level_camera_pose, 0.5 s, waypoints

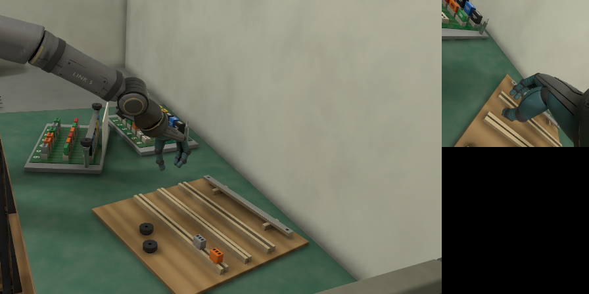R -67 500 1035, 3 100 3, 80 -4 59, 29, tips 13 18 105, 20 60 106, 6 60 105. Base. Camera 590, 4 39 92, 99 -11 0
R483625509503600503580496559029t500500500i500500500m500500500 B500500500

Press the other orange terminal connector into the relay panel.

R500630465504600503577495564029t500500499
